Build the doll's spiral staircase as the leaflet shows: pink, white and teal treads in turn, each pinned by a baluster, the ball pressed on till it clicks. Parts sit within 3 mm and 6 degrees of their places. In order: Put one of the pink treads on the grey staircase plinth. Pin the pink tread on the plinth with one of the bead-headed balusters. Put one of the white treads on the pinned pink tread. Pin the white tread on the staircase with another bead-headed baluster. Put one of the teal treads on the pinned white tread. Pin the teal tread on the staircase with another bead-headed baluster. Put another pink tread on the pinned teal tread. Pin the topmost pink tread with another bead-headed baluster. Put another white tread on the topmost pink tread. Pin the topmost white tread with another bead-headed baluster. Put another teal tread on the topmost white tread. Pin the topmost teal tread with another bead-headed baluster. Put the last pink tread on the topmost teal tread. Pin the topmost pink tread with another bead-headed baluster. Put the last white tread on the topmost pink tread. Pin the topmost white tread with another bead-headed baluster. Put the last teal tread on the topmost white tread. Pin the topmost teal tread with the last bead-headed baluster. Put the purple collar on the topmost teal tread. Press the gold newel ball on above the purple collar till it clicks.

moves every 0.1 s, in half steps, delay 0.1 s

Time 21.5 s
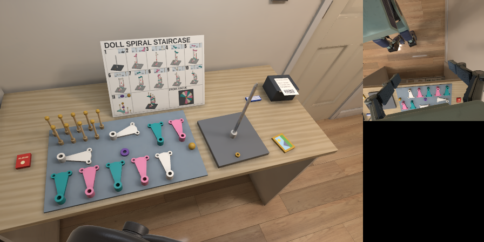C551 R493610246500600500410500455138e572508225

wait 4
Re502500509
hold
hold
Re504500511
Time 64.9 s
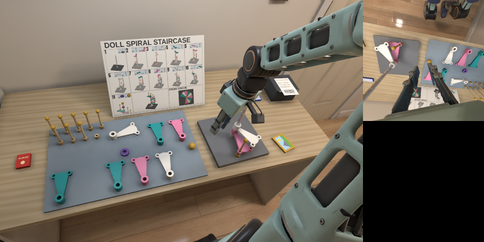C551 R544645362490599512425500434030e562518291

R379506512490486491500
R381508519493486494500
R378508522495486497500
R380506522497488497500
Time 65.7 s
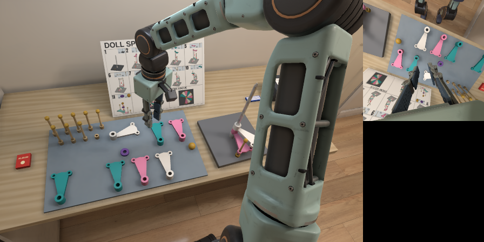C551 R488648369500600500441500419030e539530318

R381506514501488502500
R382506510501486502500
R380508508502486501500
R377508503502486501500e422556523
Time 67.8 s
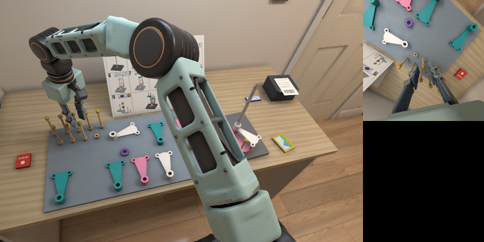C551 R427661373500600500461500408030e497561331

R500516500
hold
R498502499
R498500499500500500479
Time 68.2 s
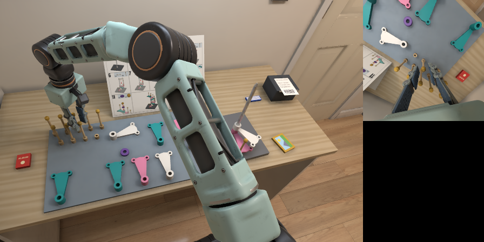C551 R427665373500600500461500408030e497563331

hold
hold
hold
hold
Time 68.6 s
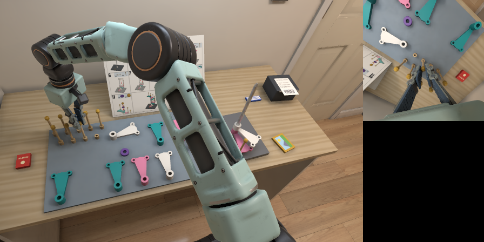C551 R427665373500600500461500408013e497563331

hold
R500500500500500500496
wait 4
R500488500
R502472501
R515450500500502500500
R533434500500504500500e536456495
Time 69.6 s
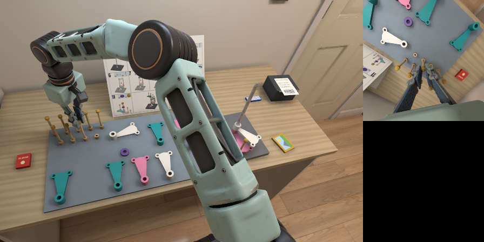C551 R427662373500600500461500408013e497561331

R562428500500508500500
R587434498498510499500
R602440496498510499500
R611446496499512498500
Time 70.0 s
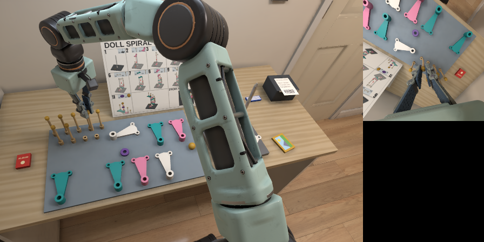C551 R437649373499600501457501410013e509548328

R611454496499512498500
R613460496496512499500
R618466498496514499500e576454464
R618472498499512498500e570460461
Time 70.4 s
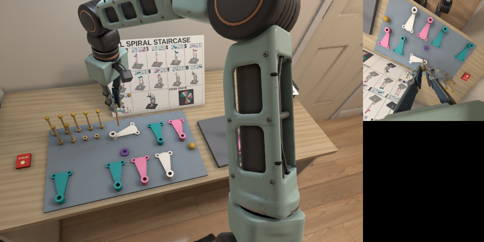C551 R464636372499600501448500415013e527533320

R617478495499512498500
R619480496498512499500
R618482498498512499500
R618482498498512499500
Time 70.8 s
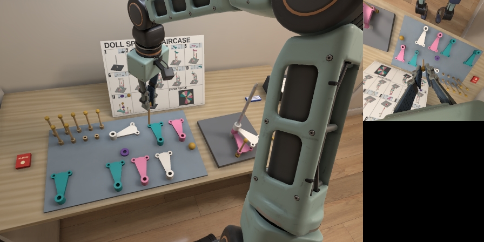C551 R491631371500600501440500420013e541524309

R621482497499514498500
R619482496499512498500
R616482497501512498500
R621484497500512500500e532488463
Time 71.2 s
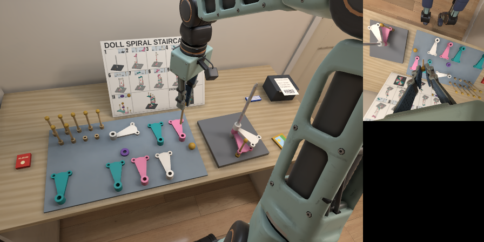C551 R517627370500600500433500426013e550518298

R621486497498512499500e533492469
R621492497499512498500e529496477
R621498497501512498500
R621504496501514498500
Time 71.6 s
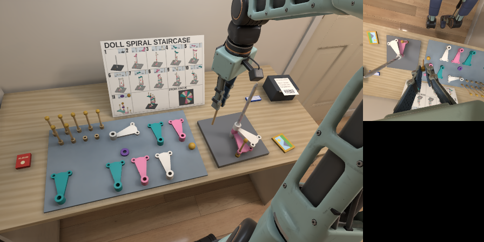C551 R540624369499600500427499432013e556516291

R618514498501514498500
R616526497499512498500
R604544496500510500500
R588556496501508498500
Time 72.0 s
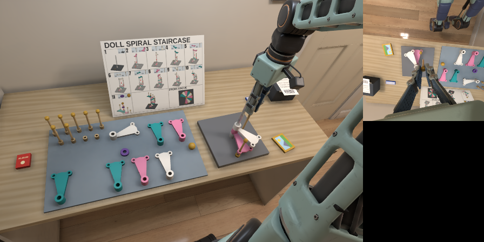C551 R570627368500600500420500440013e564518290

R554558498501506498500
R525554498
R508536500
R500520500
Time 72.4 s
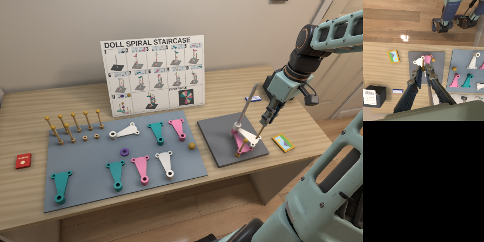C551 R584639367499600500417499444013e572523294

hold
R500502500e507502498
hold
hold
